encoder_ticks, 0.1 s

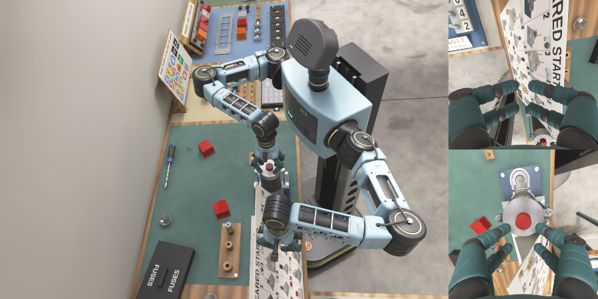R joints 96 14 -88 125 -88 87 149, 273 38 1020, 6 7 -100, -79 61 0, 37, tips 18 -27 131, 19 26 131, -19 26 131, -19 -26 131. L joints 111 78 -95 117 -79 101 1, 396 331 1081, 0 0 -100, 78 -63 0, 11, tips 19 14 109, 19 -14 109, -19 -13 109, -19 13 109. Torso joints 723. Base. Camera 571 689 2124, -14 -59 -80, -89 43 -16
3141,2202,1044,3466,1048,3035,3740,37,18,-27,131,19,26,131,-19,26,131,-19,-26,131,3308,2940,964,3385,1147,3201,2060,11,19,14,109,19,-14,109,-19,-13,109,-19,13,109,723,0,0,2048

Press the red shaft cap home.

3132,2201,1029,3467,1032,3026,3741,37,18,-27,131,19,27,131,-19,26,131,-19,-26,131,3307,2940,964,3385,1146,3201,2060,12,19,14,109,19,-14,109,-19,-12,108,-19,13,109,723,0,0,2048
